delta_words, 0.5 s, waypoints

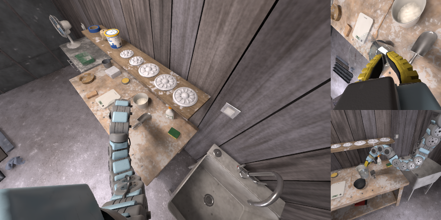R -309 690 457, -31 81 50, 94 33 5, 3. Base. Camera 1825, 0 85 53, 100 0 0

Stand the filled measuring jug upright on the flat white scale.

R right 1 up 2 tipleft 1 close 3 B455624501
